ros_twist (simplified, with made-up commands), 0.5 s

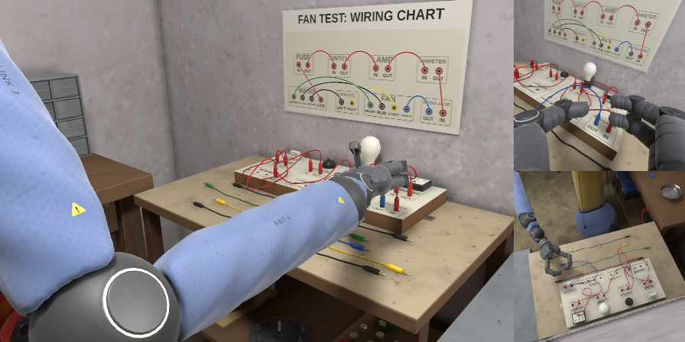R 841 -520 147, 95 24 -18, 27 -94 20, 30, tips 0 -27 159, 15 25 160, -15 26 160. Base. Camera -94 -909 496, 75 58 -32, 60 -80 -4

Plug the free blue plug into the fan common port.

twist: {linear: {x: -0.007, y: -0.046, z: 0.005}, angular: {x: -0.49, y: -0.19, z: 0.96}}
gripper: {position: 0.030}
thumb: {thumb_x: 0.000, thumb_y: 0.000, thumb_z: 0.000}
index: {index_x: 0.000, index_y: 0.000, index_z: 0.000}
middle: {middle_x: 0.000, middle_y: 0.000, middle_z: 0.000}
cmd_vel: {linear: {x: 0.000, y: 0.000}, angular: {z: 0.000}}
